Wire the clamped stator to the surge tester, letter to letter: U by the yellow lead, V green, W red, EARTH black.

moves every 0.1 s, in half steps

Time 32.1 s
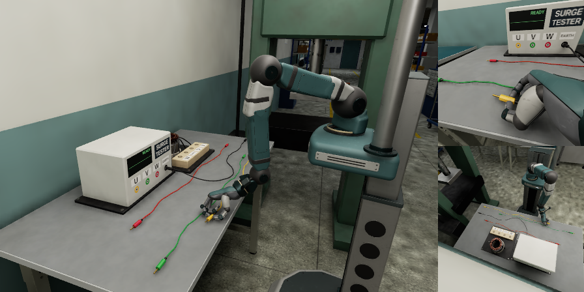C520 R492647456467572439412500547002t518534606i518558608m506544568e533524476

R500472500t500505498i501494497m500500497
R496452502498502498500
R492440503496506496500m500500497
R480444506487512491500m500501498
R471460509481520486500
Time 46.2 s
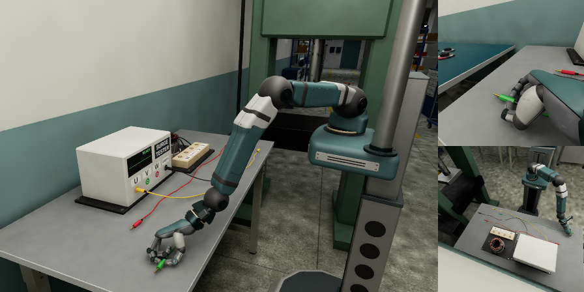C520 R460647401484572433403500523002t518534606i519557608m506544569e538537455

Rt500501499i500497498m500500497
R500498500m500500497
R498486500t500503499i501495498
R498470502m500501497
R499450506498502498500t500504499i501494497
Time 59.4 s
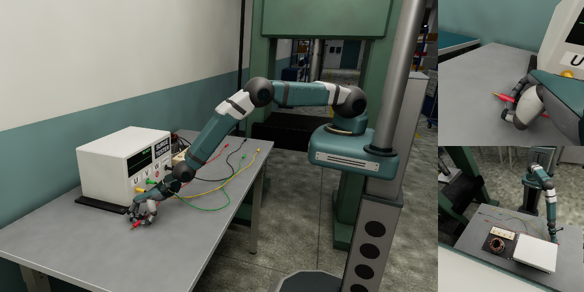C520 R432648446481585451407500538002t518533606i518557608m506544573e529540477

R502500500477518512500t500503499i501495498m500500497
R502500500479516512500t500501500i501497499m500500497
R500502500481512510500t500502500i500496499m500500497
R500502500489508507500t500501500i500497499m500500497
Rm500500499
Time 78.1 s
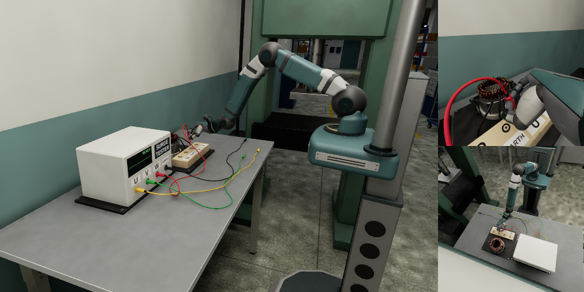C520 R458615584422562489477489597002t518534606i518557608m507545563e547513538

R460504458474506525500
R464512461478504520500
R471520469482504518500
R478530476485502513500
R487532487
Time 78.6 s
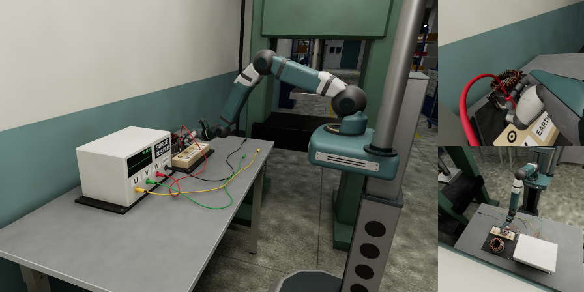C520 R450619576413547482482503598002t518534606i518557608m507545563e542520535

R493526495496500502500
R500512498
hold
hold
R500500500t500503499i501494496
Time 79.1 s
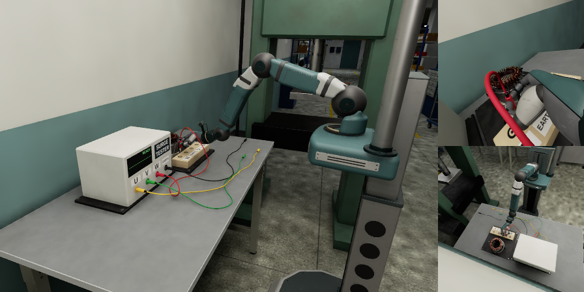C520 R449622576413546482482503598002t518534606i518557608m507545563e541523535

hold
hold
hold
hold
R501504490502498502500
R500506480504496504500
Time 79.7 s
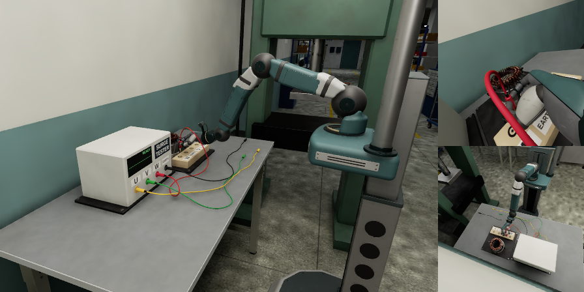C520 R449622574413546482481502598002t518534606i518557608m507545563e540524535

R499508472506494503500
R499508472506494503500
R500508474504494504500
R500508476504496504500
R500508482504496502500
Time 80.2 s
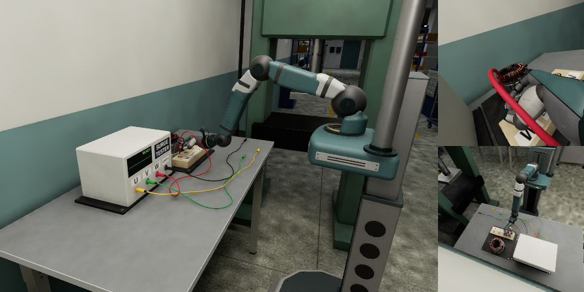C520 R449624568412544480476497597002t518534607i518557608m507545563e539526533

R501508488
R499508494
R500508498
R500508500
R500508500
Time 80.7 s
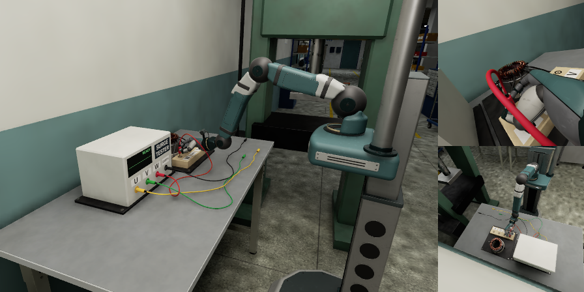C520 R449626567413544480476496597002t518534607i518557608m507545563e538527533

R500512500
R500516500
hold
R500506500500500500500t499505498i501493496
Rt499506498
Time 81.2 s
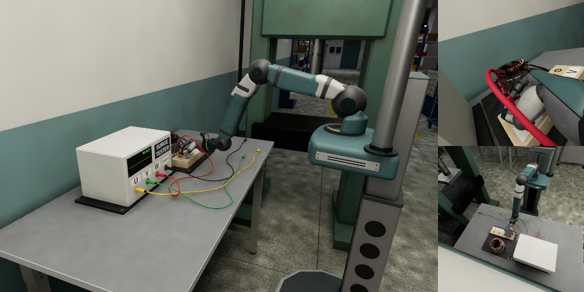C520 R449628567413544480476496597002t518533606i519557607m507545563e537529533

Rt499507497i502492495
Rt499508496i502491494
Rt499509496i502490494
R500506502t500513493i503486491
R502510500502500502500t501518490i504482488
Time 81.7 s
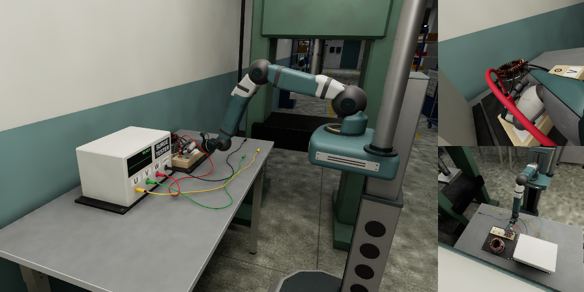C520 R449628567412544480476496597002t518534606i519557607m507545563e537530533

R502516500504498502500
R502524498508498501500t500519489i504482487
R500528498508498501500
R502532498506498501500
R502534500504498500500
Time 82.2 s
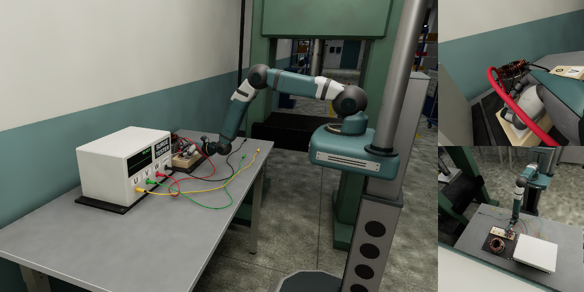C520 R449631567412543481474489596001t521535606i519557607m507545563e536534533

R504532498t500519489i503482489
hold
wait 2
R502524498
R502528498
hold
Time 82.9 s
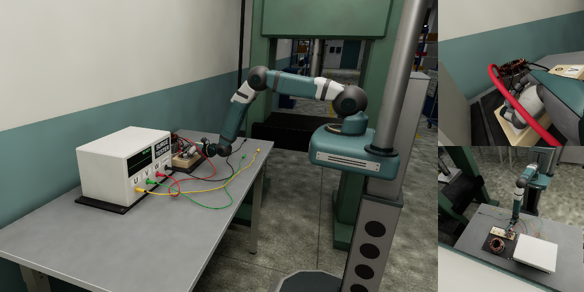C520 R449632567412543482474488596000t522535605i519557607m507545563e536536534

Rt498514493i502486492
R502514498t499505498i501495498
R502500498t499499500i500501500
R502498500t499496501i500503500
R500500500t499494501i499504500
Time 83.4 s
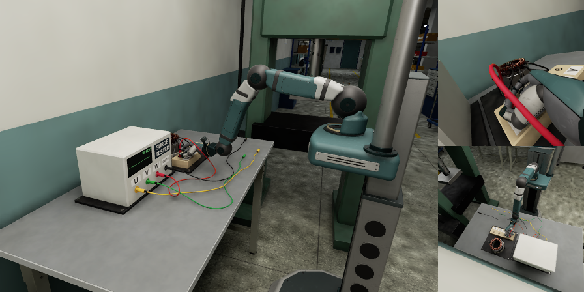C520 R450632567412544481474489596003t522534605i519559608m507545563e536534533

Rt498492502i499507499m500499505
Rt497496501i499506500m500500506
R502498500t497499500i499503500m500500506
R514492503500502500500m499500506
R529486507t498501500m499499505
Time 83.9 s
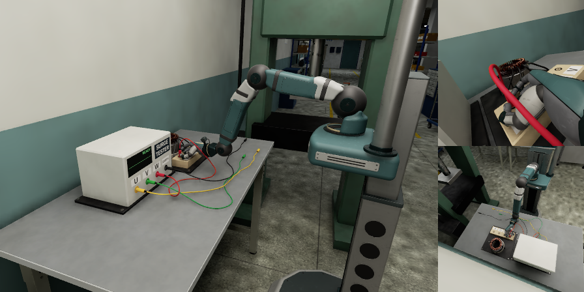C520 R450632566412544481474489596011t519528607i518565608m507544569e537534534

R546478516502504498500
R556474523506506495500t499500500m500500502
R562474540515506489500
R561480554522504482500t499497500i499502500
R554486563526504477500
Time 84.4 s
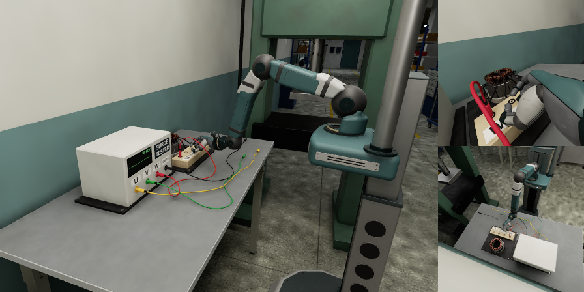C520 R464626575415552490478482596011t517528606i518565608m506543574e542524538

R548492566526502475500t500498500
R545496568525502471500i500501500
R543498568525500471500
R541500568525500471500
R541502568525498471500
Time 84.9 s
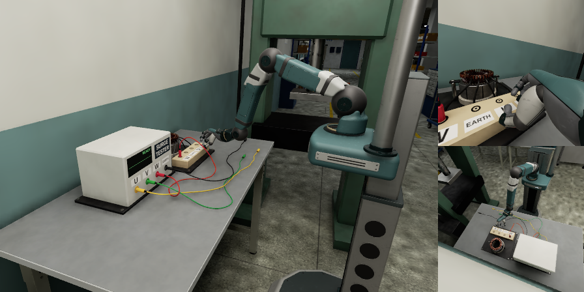C520 R476626592429571505472466590014t517526606i517567608m506543574e549519545

R543502568525498469500
R545502568523498470500
R544502566521496470500
R544502566521496468500
R546502566521494468500
